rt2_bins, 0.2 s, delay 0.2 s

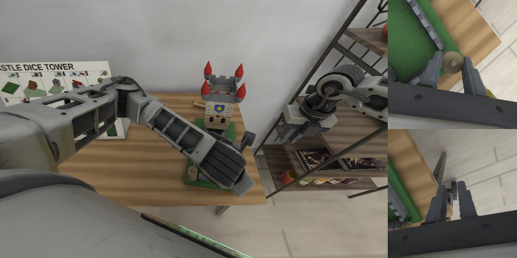R 460 -171 133, 0 -1 -100, 20 -98 1, 18. L 296 -31 100, 34 -22 -91, -55 -84 -1, 31. Base. Head 20 53. Camera 110 25 525, 57 21 -79, 34 -94 0

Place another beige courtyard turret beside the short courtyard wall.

0 128 128 128 128 128 128 214 128 128 128 128 128 128 207 128 128 128 128 128
